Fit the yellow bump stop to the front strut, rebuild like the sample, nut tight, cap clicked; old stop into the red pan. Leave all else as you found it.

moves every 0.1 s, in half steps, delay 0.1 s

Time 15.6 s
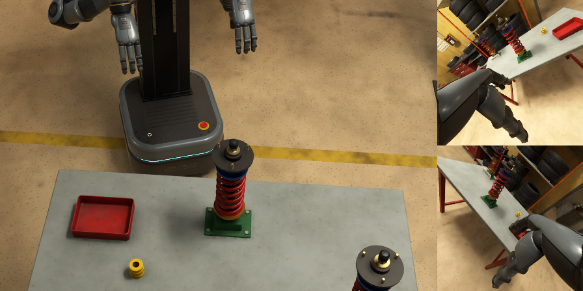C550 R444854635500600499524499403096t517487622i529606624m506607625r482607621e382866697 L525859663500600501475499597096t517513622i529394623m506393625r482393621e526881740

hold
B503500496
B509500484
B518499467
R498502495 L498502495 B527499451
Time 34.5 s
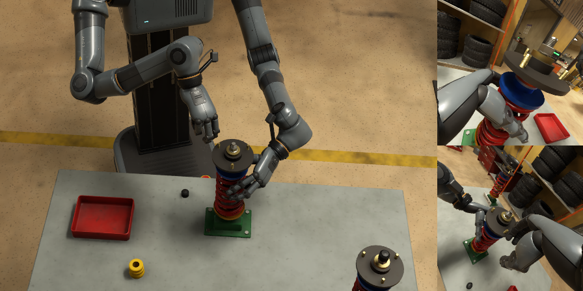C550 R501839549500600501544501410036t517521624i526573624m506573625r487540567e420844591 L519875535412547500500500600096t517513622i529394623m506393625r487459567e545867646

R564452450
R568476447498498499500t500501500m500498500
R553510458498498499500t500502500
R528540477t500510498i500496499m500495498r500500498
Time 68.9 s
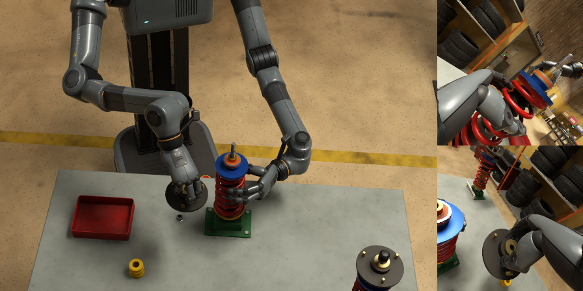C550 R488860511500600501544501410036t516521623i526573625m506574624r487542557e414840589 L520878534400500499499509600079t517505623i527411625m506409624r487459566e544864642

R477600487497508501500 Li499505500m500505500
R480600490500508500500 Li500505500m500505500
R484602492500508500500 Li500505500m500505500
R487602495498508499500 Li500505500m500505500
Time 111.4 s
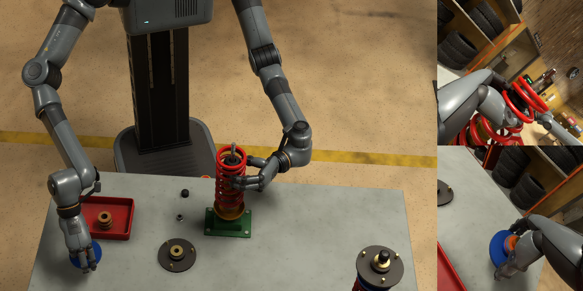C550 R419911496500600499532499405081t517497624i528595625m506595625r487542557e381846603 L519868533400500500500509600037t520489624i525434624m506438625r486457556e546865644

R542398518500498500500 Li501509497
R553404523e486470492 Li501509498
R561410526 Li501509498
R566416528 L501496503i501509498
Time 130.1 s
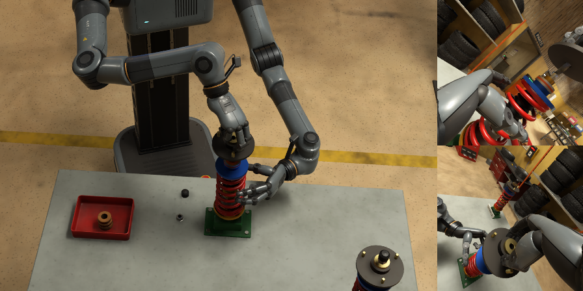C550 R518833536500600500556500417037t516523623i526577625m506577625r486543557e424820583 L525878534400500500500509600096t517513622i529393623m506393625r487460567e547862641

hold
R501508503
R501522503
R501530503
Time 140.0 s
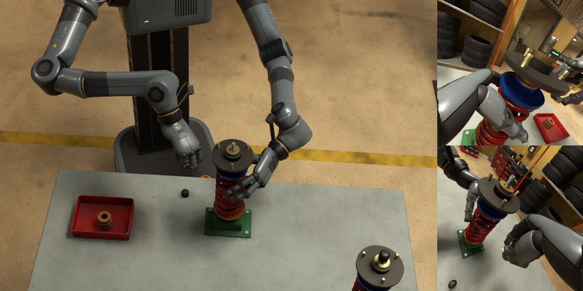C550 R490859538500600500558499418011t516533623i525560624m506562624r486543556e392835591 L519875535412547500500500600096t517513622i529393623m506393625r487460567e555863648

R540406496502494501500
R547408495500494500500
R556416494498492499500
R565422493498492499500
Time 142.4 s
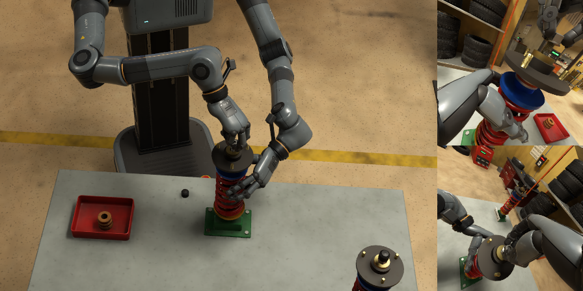C550 R519835536500600500566500425011t516534623i525559625m506562625r486543556e422818583 L519875535412547500500500600096t517513622i529393623m506393625r487460567e555863648

R500512500
R499514502
R499512502t501513496i500494498m500491496
Rt500504499i500498499m500497499
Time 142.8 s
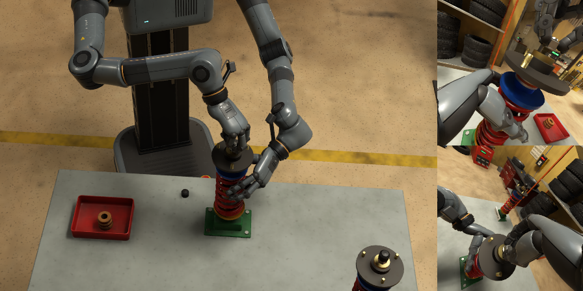C550 R519838536500600500566500425011t516534623i525559624m506562625r486543556e422820583 L519875535412547500500500600096t517513622i529393623m506393625r487460567e555863648

Rt500499500i500501500m500501500
Rt500499500i500501500m500501500
Rt500498500i500502500m500501500
R500502500t500498500i500502500m500501500
Rt500494500i501506500m500505500r500499502
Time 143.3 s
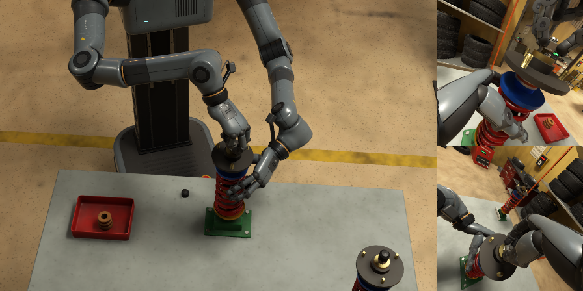C550 R519838536500600500566500425015t516532624i525562625m506565625r486543556e422820583 L520875535412547500500500600096t517513622i529393623m506393625r487460567e555863648

Rt500489500i501511500m500511499r500499505
Rt500487500i501513500m500512499r500497506
Rm500507500r500498506
Rr500499505
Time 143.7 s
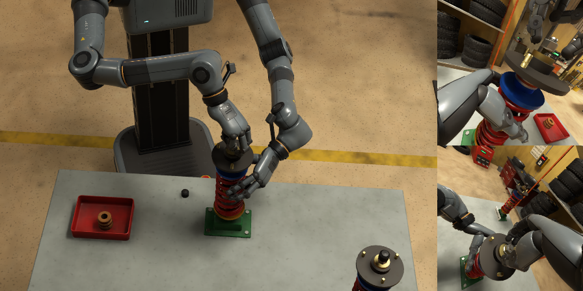C550 R519838536500600500566500425036t516521624i526572625m506575624r487541561e422820583 L519875535412547500500500600096t517513622i529393623m506393625r487460567e555863648

Rt501498500r500500504
hold
hold
hold
R501500498500492500500
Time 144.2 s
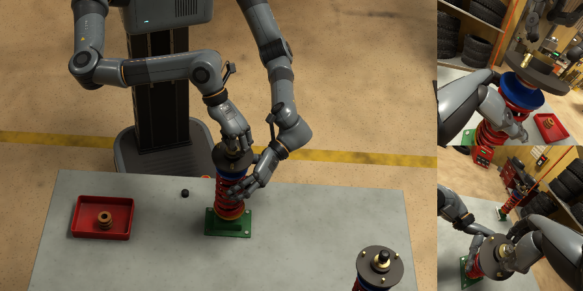C550 R519838536500600500566500425044t517517624i526577625m506577625r487540566e422820583 L519875535412547500500500600096t517513622i529393623m506393625r487460567e555863648

R501500496500484500500
R502502494500478500500
R505502493500474500500
R505502493500476500500
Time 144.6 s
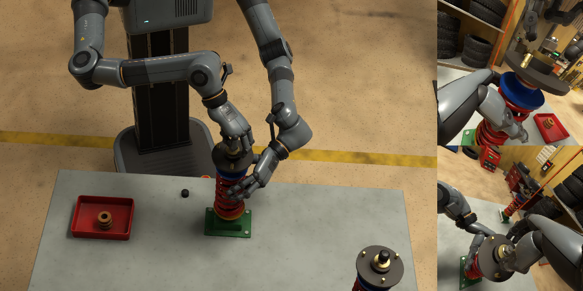C550 R520838535500600500575500434044t517517624i526577625m506577625r487540566e422820583 L519875535412547500500500600096t517513622i529393623m506393625r487460567e555863648

R503500497501482498500
R501500498501490498500
hold
hold
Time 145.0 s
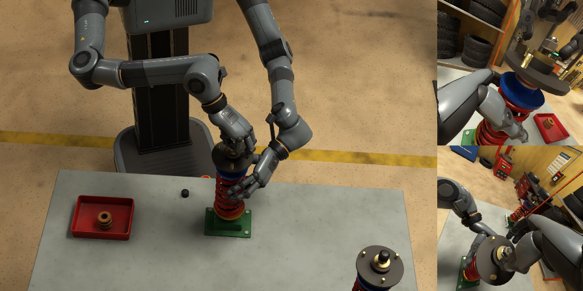C550 R520839534500600500582500443044t517517624i526577625m506577625r487540566e422820583 L519875535412547500500500600096t517513622i529393623m506393625r487460567e555863648

hold
hold
R516500502
R533498502
R537498497499500502500
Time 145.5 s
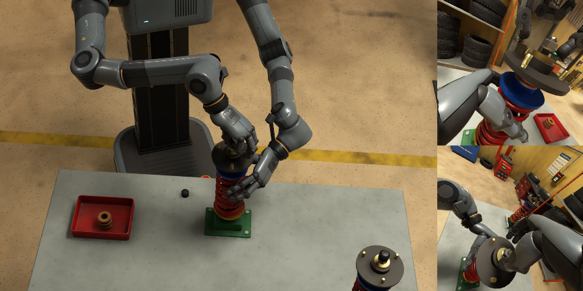C550 R524839534500600500582500443045t517515624i526577625m506577625r487540566e425819583 L519875535412547500500500600096t517513622i529393623m506393625r487460567e555863648

R531498493
R519500484t500504500
R508500473t499505500
R496502471t498506499
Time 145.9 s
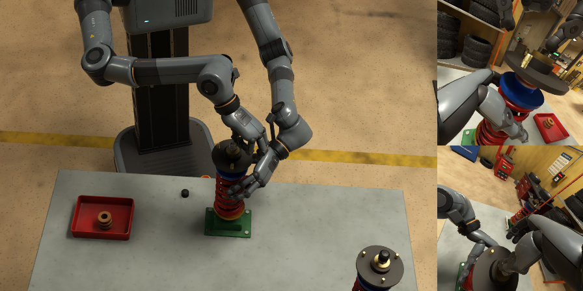C550 R529838532500600500582500443046t520514624i526577625m506577625r487540566e431817584 L520875535412547500500500600096t517513622i529393623m506393625r487460567e555863648

R484502470t495505499
R472502478
R465502491t494497500
R466502506t495493501 L496500500
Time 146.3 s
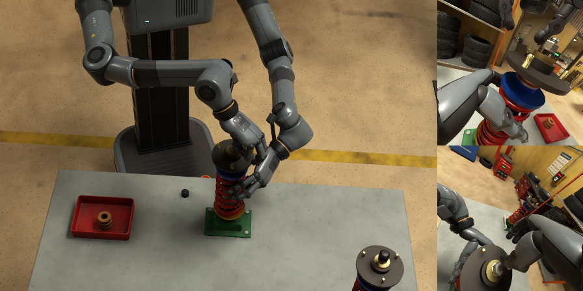C550 R526838528500600500582500443035t516526622i526577625m506577625r487540566e430817583 L520875535412547500500500600096t517513622i529393623m506393625r487460567e555863648

R472504517t497490501 L496498500
R489502528t500489501 L499498502
R503500531t502491501
R514500525t503495501
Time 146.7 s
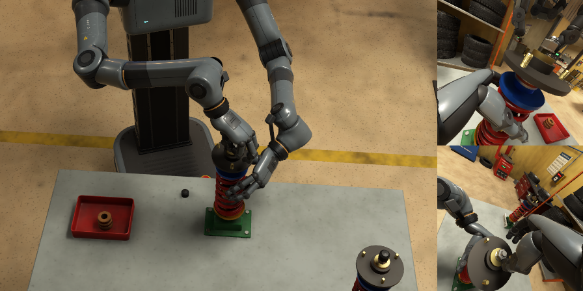C550 R522839532500600499582500443047t513514623i526577625m506577625r487540566e425819583 L519875535412547500500500600096t517513622i529393623m506393625r487460567e555863648

R521500517t504499500
R526500506t504502500 L502498501
R526500495t503503500 Lr500500499
R517500483t502505500 L500500500
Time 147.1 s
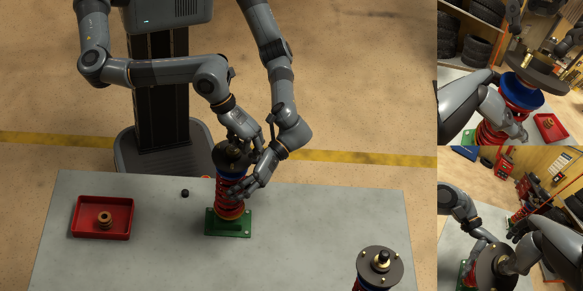C550 R527839534500600500582500443051t518510624i526577625m506577625r487540566e429818584 L520875535412547500500500600096t517513622i529393623m506393625r487460567e555863648

R510500474t500507500
R496500471t499508500 L498502499
R484502470t496507499
R473502477t494504499 Lr500500501
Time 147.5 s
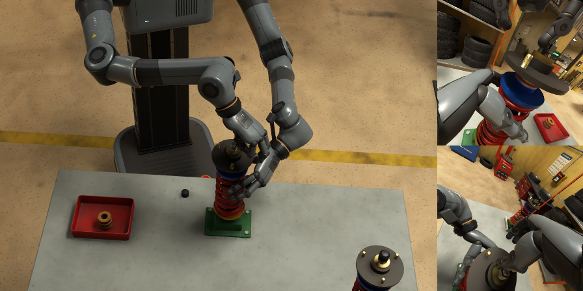C550 R529838530500600500582500443042t522518624i526577625m506577625r487540566e432817584 L520875535412547499500501600096t517513622i529393623m506393625r487460566e555863648

R464502488t493499500 L494500498
R464504503t494495501e465508495
R470504516t496490501e463508496
R485504528t499488501
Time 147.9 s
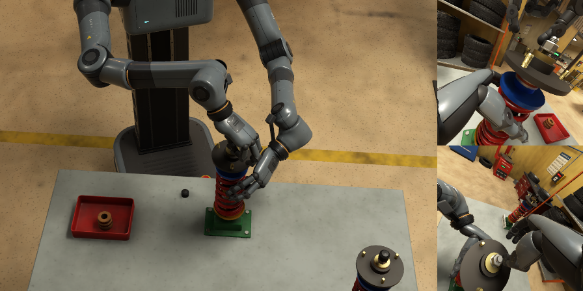C550 R523839528500600499582500443035t514525623i526577625m506577625r487540566e428817583 L519875534412547500500500600096t517513622i529393623m506393625r487460567e555863648

R502502533t501489501 L501498503
R515500527t503493501
R522498519t504497500
R526498506t503500500 L502498501
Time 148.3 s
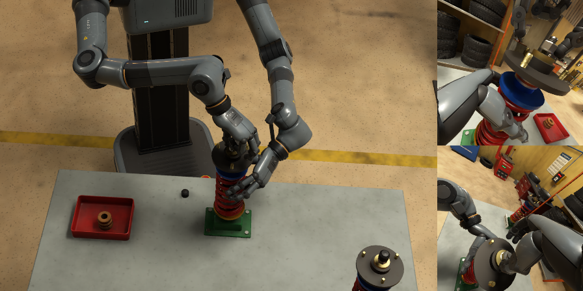C550 R524839534500600500582500443050t515511624i526577625m506577625r487540566e426819583 L519875535412547500500500600096t517513622i529393623m506393625r487460567e555863648

R526500493t502503500 Lr500500499
R519502484t501505500
R508502475t500506500 L498500499
R494500470t499507500
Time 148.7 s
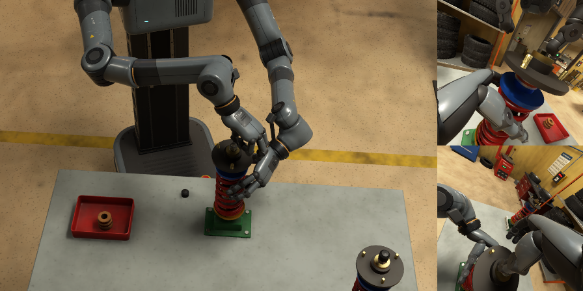C550 R529839532500600500582500443049t520511624i526577625m506577625r487540566e431817584 L520875535412547500500501600096t517513622i529393623m506393625r487460566e555863648

R484500470t497507499
R473502477t494504499
R465504486t493499500
R463504503t493495501 L496500499
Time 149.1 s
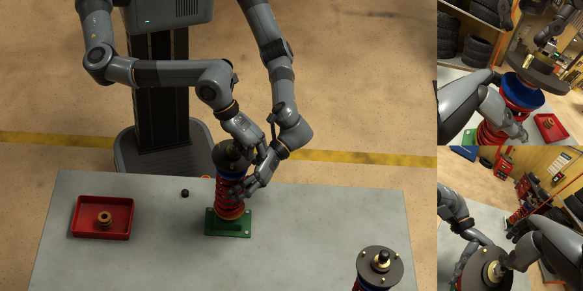C550 R526839528500600500582500443034t519526622i526577625m506577625r487540566e430817583 L520875535412547500500500600096t517513622i529393623m506393625r487460566e555863648

R468504516t494490501 L496500500
R481504527t497486502
R498502532t501486501
R515500527t503491501 L503496503r500500501
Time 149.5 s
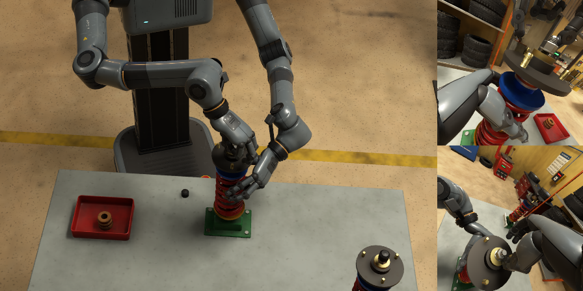C550 R521839531500600500582500443043t512517623i526577625m506577625r487540566e425819583 L519875534412547500500500600096t517513622i529393623m506393625r487459566e555863648

R525500518t504497500
R528500506t503503500 L502498501
R526500495t503506500
R517500483t501506500
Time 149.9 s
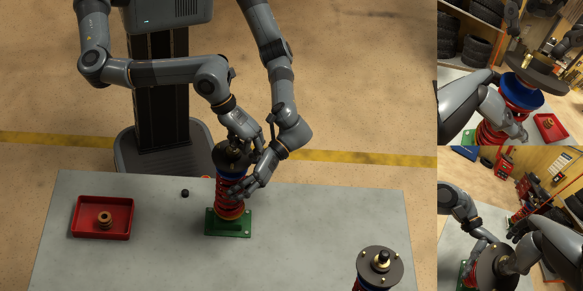C550 R527839534500600500582500443049t517511624i526577625m506577625r487540566e427819583 L520875535412547500500500600096t517513622i529393623m506393625r487460567e555863648

R508500473t500507500 L498502499r500501500
R494500470t499507499 L498502499
R484502470
R472502478t495502499
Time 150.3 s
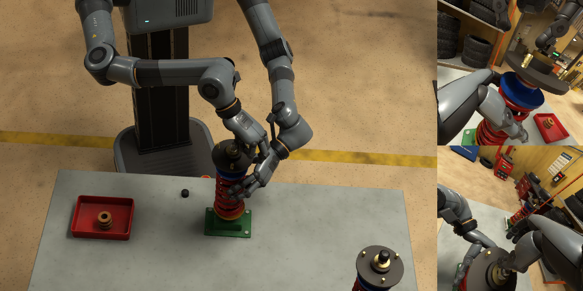C550 R528839529500600500582500443039t521521623i526577625m506577625r487540566e432817584 L520875535412547500500500600096t517513622i529393623m506393625r487460567e555863648

R467502491t494498500 Lr500499500
R464504503t494493501 L496498499
R468506516t496489502e464506494 L496498500
R484504526t499486502e471506497
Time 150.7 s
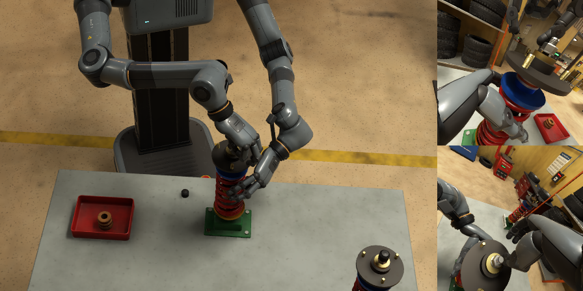C550 R523839528500600499582500443033t514527622i526577625m506577625r487540566e428818583 L520875534412547500500500600096t517513622i529393623m506393625r487460567e555863648

R500502532t501487501 L501498503
R514500529t503491500
R524500520t504496500 Lr500501500
R528500506t503502500
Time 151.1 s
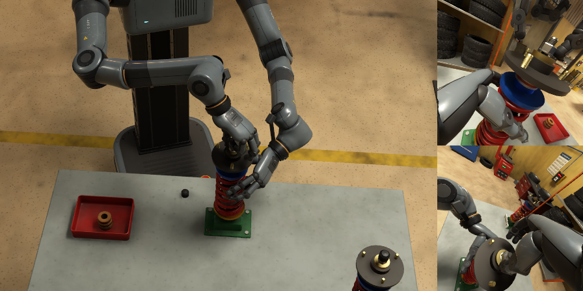C550 R524840534500600500582500443049t515511623i526577625m506577625r487540566e424819583 L519875535412547500500500600096t517513622i529393623m506393625r487459567e555863648

R524500492t502505500
R517502483t501506500
R508500475t500507500
R496500471t498508500
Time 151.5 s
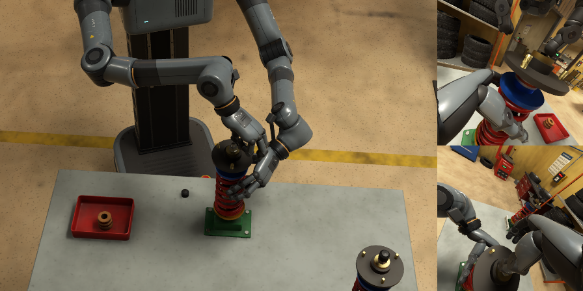C550 R529840532500600500582500443047t520513624i526577625m506577625r487540566e431817584 L520875535412547500500501600096t517513622i529393623m506393625r487460567e555863648

R484502470 L498502499
R472502478t495503500
R466502489t494498500
R461506500t493494500 L496500499
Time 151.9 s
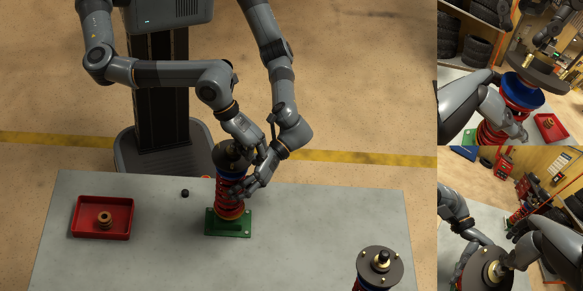C550 R526839528500600499582500443033t518527623i526577625m506577625r487540566e430817583 L520875535412547500500500600096t517513622i529393623m506393625r487460567e555863648

R466506515t495489501
R477504532t499487501
R489500541t501489501 L501496503
R494498528t503495500
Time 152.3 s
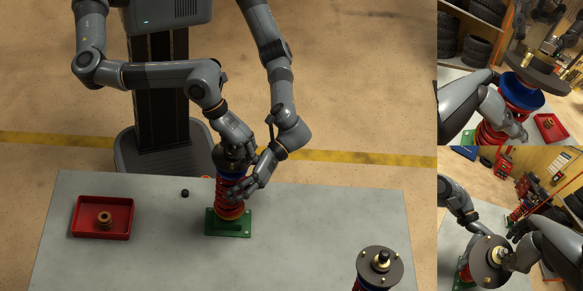C550 R521840532500600500582500443044t513517623i526577625m506577625r487540566e424819583 L519875534412547500500500600096t517513622i529393623m506393625r487460567e555863648

Rt503500500 Lr500499500
R500500500t502502500 L500500500
Rt501503500
R499498502t501502500 L497500501
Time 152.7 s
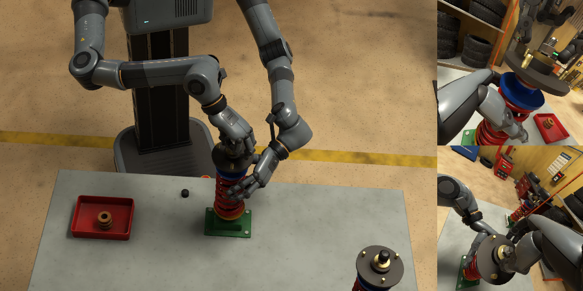C550 R520840534500600500582500443045t516515624i526577625m506577625r487540566e422820583 L519875535412547500500500600096t517513622i529393623m506393625r487459566e555863648

R500498500 L499500502
R514500501
R532500502 Lr500501500
R536500497
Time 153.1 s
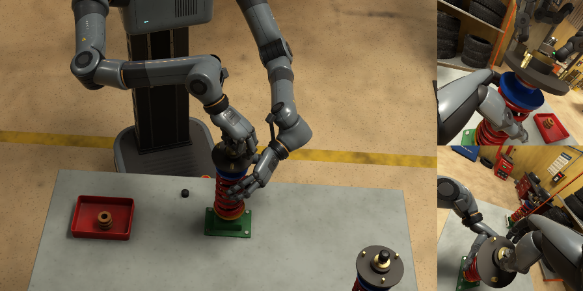C550 R522840534500600500582500443044t517516624i526577625m506577625r487540566e423820583 L519875535412547500500500600096t517513622i529393623m506393625r487459566e555863648

R531500493 L500500500
R522500483
R510500474t499505500
R498500471t498506500
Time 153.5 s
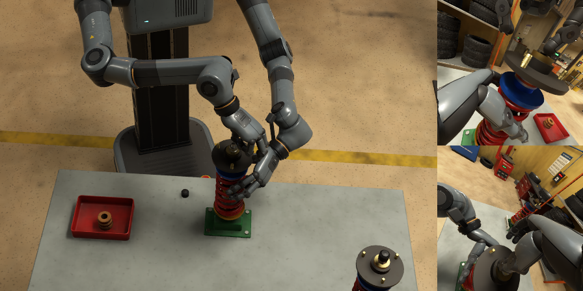C550 R529840533500600500582500443047t519513624i526577625m506577625r487540566e430818584 L520875535412547500500500600096t517513622i529393623m506393625r487460567e555863648

R486500471t496505499
R474502477t494501499
R464502488 L496500499
R463506503t495494500
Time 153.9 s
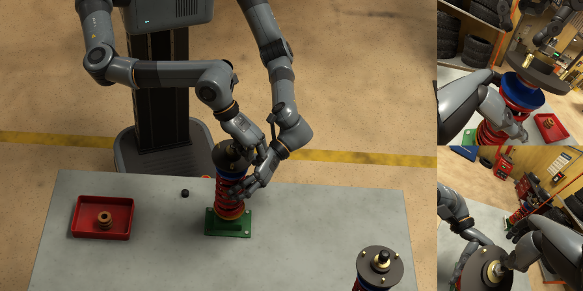C550 R527839528500600500582500443036t517525622i526577625m506577625r487540566e431817584 L520875535412547500500500600096t517513622i529393623m506393625r487460567e555863648

R470506516t498490501e463510496 L496498500
R479502533t500489502
R487500540t502491501 L501498503
R493498529
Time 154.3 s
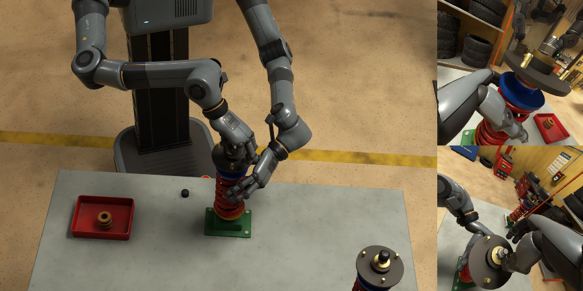C550 R521840533500600500582500443045t514515624i526577625m506577625r487540566e422820583 L519875535412547500500500600096t517513622i529393623m506393625r487460566e555863648

Rt502500500 Lr500499501
Rt502503500
hold
hold
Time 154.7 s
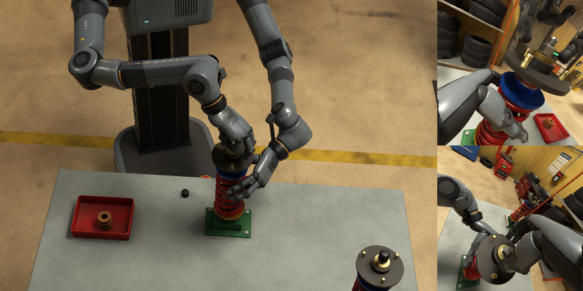C550 R520840534500600500582500443045t516515624i526577625m506577625r487540566e422820583 L519875535412547500500500600096t517513622i529393623m506393625r487459567e555863648

R504498501
R517500500
R530502501 Lr500501500
R531500497
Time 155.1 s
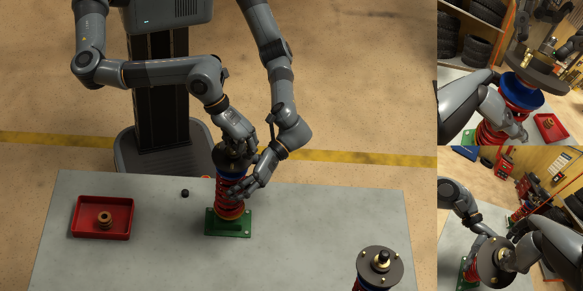C550 R523840534500600500582500443044t517516624i526577625m506577625r487540566e423820583 L519875535412547500500500600096t517513622i529393623m506393625r487459567e555863648

R527498496 Lr500501499
R521500489
R514502480t499505500
R504500474t499506500
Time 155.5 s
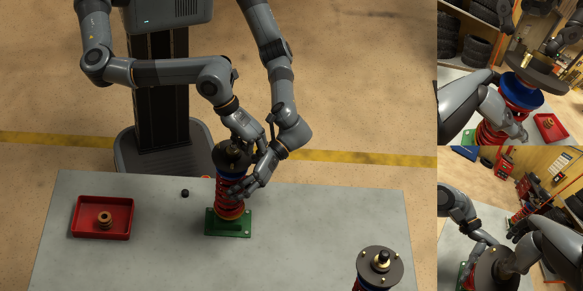C550 R528840533500600500582500443048t518513624i526577625m506577625r487540566e429818584 L519875535412547500500500600096t517513622i529393623m506393625r487460566e555863648

R498500471t498506500
R502500473t496503499
R512502481t495500499
R516500515t498499500
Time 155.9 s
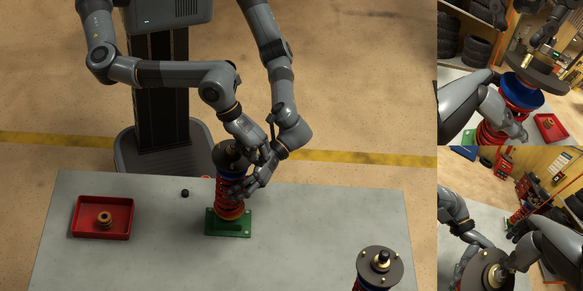C550 R530840528500600500582500443041t517520623i526577625m506577625r487540566e433816584 L519875535412547500500500600096t517513622i529393623m506393625r487460566e555863648

R507500548t500498500 Lr500499501
R481498555t501497500
R455498538t501498500
R444500506e447506492
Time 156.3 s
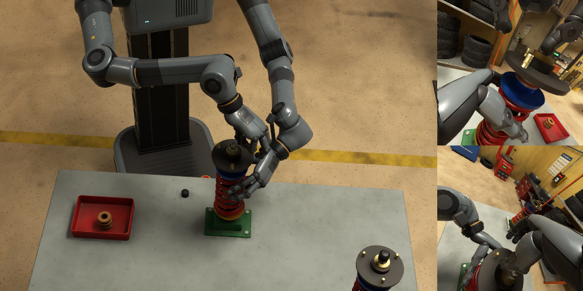C550 R527840537500600499582500443044t516517623i526577625m506577625r487540566e427820583 L520875535412547500500500600096t517513622i529393623m506393625r487460567e555863648

R450502480
R471500480 L500500500
hold
hold
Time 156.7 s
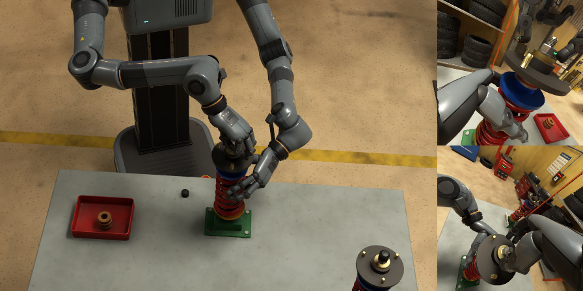C550 R520840534500600500582500443044t517517623i526577625m506577625r487540566e422820583 L519875535412547500500500600096t517513622i529393623m506393625r487459567e555863648

Lr500501500
hold
R497500501t500502500i500498500m500497500
R493500506t500505500i500495500m500495500
R489500511500502500500m500495500
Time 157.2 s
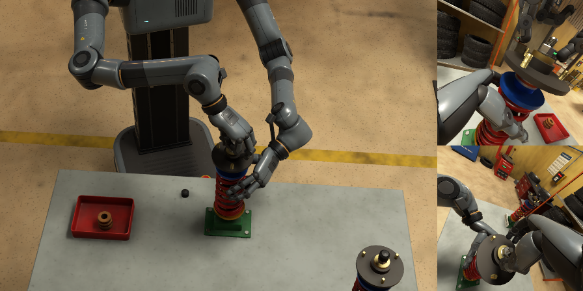C550 R520840534500600500582500443043t517517623i526576625m506576625r487540566e422820583 L519875535412547500500500600096t517513622i529393623m506393625r487460567e555863648

R493498508t500504500i500495500m500495500
R497498503t500503500i500495500m500495500
Rt500503500i500495500m500495500 Lr500499500
Rt500504500i500495500m500495500
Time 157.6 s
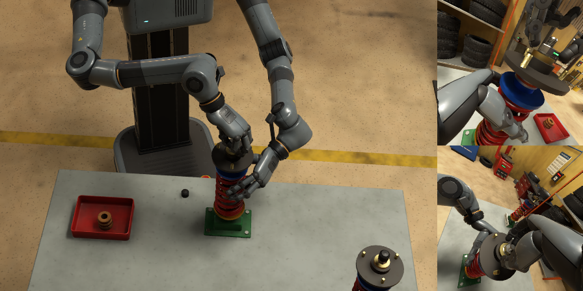C550 R519840536500600500582500442030t517522623i526569625m506569625r487540566e420820583 L519875535412547500500500600096t517513622i529393623m506393625r487460567e555863648

Rt500504500i500495500m500495500
Rt500504500i500495500m500494500
Rt500504500i500495500m500494500
Rt500504500i500495500m500500499
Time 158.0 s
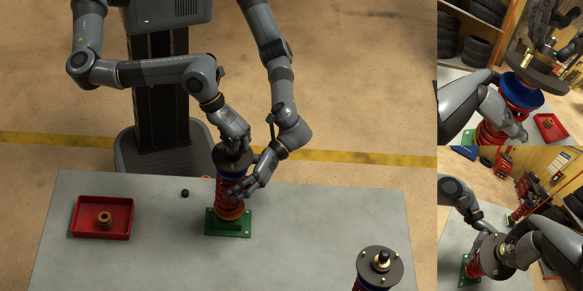C550 R519840536500600500582500442020t517527623i525563625m506563625r487540566e420820583 L519875535412547500500500600096t517513622i529393623m506393625r487459567e555863648

Rt500504500i500500499
Rt500504500i500501499
Rt500504500i500501500
R499500502500502500500t501505498i500497499m500497499
